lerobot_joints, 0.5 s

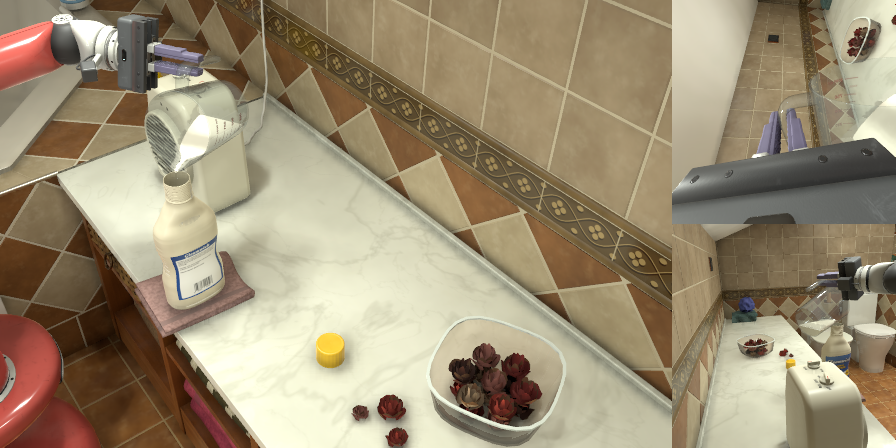R joints -5 -5 0 94 -87 59 161, 540 -151 441, 58 -81 -3, -26 -15 -96, 10. Torso joints 152. Camera 99 -1112 1004, 45 61 -65, 80 -60 0
{"j1.pos": -5.1, "j2.pos": -5.0, "j3.pos": -0.3, "j4.pos": 94.2, "j5.pos": -87.3, "j6.pos": 59.1, "j7.pos": 160.9, "grip.pos": 9, "t1.pos": 152.1}

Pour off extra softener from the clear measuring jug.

{"j1.pos": -5.1, "j2.pos": -5.0, "j3.pos": -0.3, "j4.pos": 94.2, "j5.pos": -87.4, "j6.pos": 59.1, "j7.pos": 161.0, "grip.pos": 0, "t1.pos": 152.2}
